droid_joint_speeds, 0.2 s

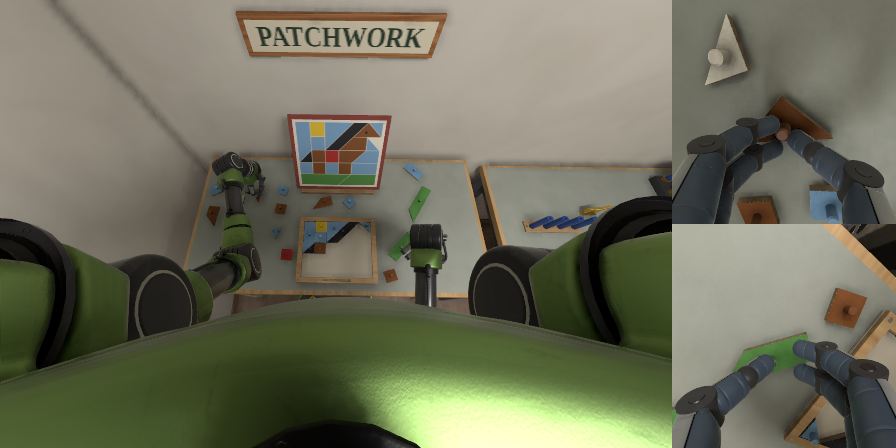R joints 7 -32 131 -24 -77 -132, 282 -279 885, -7 10 -99, -57 81 12, 16, tips 0 -17 145, 12 16 147, -12 15 146. L joints 14 15 77 23 -68 134, 581 314 827, -11 6 -99, 87 -47 -12, 4, tips 0 12 145, 12 -12 147, -12 -7 147. Torso joints 695. Base. Head -2 69. Camera 88 -2 1674, 36 -1 -93, -4 -100 0

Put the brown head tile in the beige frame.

[0.00, 0.00, 0.00, 0.00, 0.00, 0.00, 0.88, 0.000, 0.000, 0.000, 0.000, 0.000, 0.000, 0.000, 0.000, 0.000, 0.00, 0.00, 0.00, 0.00, 0.00, 0.00, 1.00, 0.000, -0.028, -0.012, 0.000, 0.024, -0.008, 0.000, 0.003, -0.009, 0.000, 0.000, 0.000, 0.00, 0.00, 0.00]
